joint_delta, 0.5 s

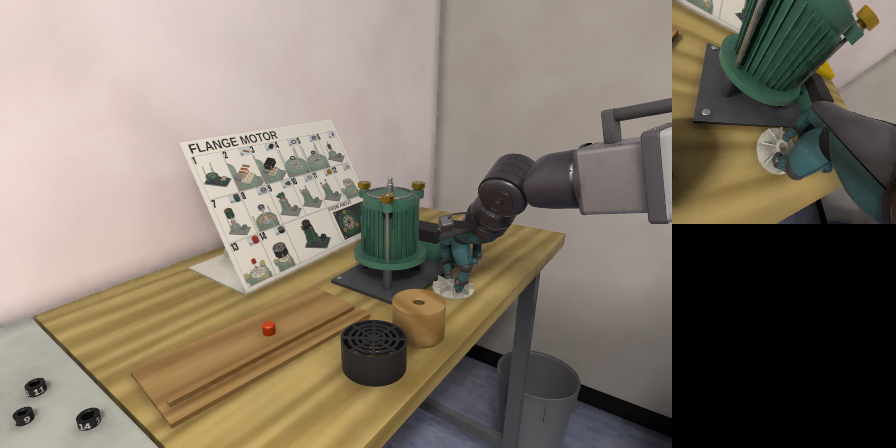R joints 11 76 48 -25 -46 43, 646 -155 838, 0 0 -100, 76 -65 0, 0, tips 15 37 122, 15 70 123, 7 33 80, -8 29 72, -17 30 63. Torso joints 667. Base. Camera 387 511 1194, 58 -74 -33, -80 -60 -4

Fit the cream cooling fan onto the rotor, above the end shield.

R497515497503485495500t503518492i503481496m500498492r500499493l501500496 B500500500
